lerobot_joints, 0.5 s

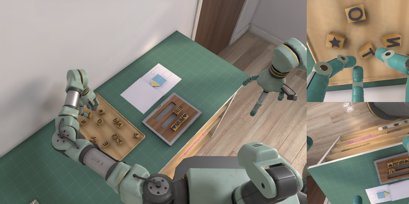R joints 111 40 -82 110 -115 131 116, 423 -179 307, 0 0 -100, 0 100 0, 142, tips 0 -82 147, 71 41 147, -71 41 147. L joints 69 62 -65 65 -138 112 123, 511 551 59, 0 -1 -100, -93 36 0, 26, tips 0 39 147, 10 -6 147, -10 -6 147. Torso joints 380. Base. Camera -81 235 1046, 54 0 -84, 1 -100 1
{"right_j1.pos": 111.2, "right_j2.pos": 40.1, "right_j3.pos": -82.1, "right_j4.pos": 109.8, "right_j5.pos": -114.6, "right_j6.pos": 131.1, "right_j7.pos": 116.1, "right_grip.pos": 100, "right_thumb_x.pos": 0.0, "right_thumb_y.pos": -81.8, "right_thumb_z.pos": 146.7, "right_index_x.pos": 70.7, "right_index_y.pos": 40.7, "right_index_z.pos": 146.7, "right_middle_x.pos": -70.8, "right_middle_y.pos": 40.7, "right_middle_z.pos": 146.7, "left_j1.pos": 69.0, "left_j2.pos": 61.7, "left_j3.pos": -64.6, "left_j4.pos": 64.9, "left_j5.pos": -138.0, "left_j6.pos": 111.9, "left_j7.pos": 123.0, "left_grip.pos": 18, "left_thumb_x.pos": 0.0, "left_thumb_y.pos": 39.4, "left_thumb_z.pos": 146.8, "left_index_x.pos": 9.6, "left_index_y.pos": -6.1, "left_index_z.pos": 147.1, "left_middle_x.pos": -10.3, "left_middle_y.pos": -5.9, "left_middle_z.pos": 146.9, "t1.pos": 379.6, "forward.pos": 0.0, "left.pos": 0.0, "turn_left.pos": 0.0}

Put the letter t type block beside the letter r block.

{"right_j1.pos": 111.2, "right_j2.pos": 40.1, "right_j3.pos": -82.1, "right_j4.pos": 109.8, "right_j5.pos": -114.6, "right_j6.pos": 131.1, "right_j7.pos": 116.1, "right_grip.pos": 100, "right_thumb_x.pos": 0.0, "right_thumb_y.pos": -81.8, "right_thumb_z.pos": 146.7, "right_index_x.pos": 70.7, "right_index_y.pos": 40.7, "right_index_z.pos": 146.8, "right_middle_x.pos": -70.7, "right_middle_y.pos": 40.7, "right_middle_z.pos": 146.8, "left_j1.pos": 68.7, "left_j2.pos": 61.6, "left_j3.pos": -64.2, "left_j4.pos": 63.4, "left_j5.pos": -138.1, "left_j6.pos": 111.3, "left_j7.pos": 123.8, "left_grip.pos": 18, "left_thumb_x.pos": 0.0, "left_thumb_y.pos": 39.2, "left_thumb_z.pos": 146.8, "left_index_x.pos": 9.6, "left_index_y.pos": -5.9, "left_index_z.pos": 147.1, "left_middle_x.pos": -10.2, "left_middle_y.pos": -5.9, "left_middle_z.pos": 146.9, "t1.pos": 379.6, "forward.pos": 0.0, "left.pos": 0.0, "turn_left.pos": 0.0}
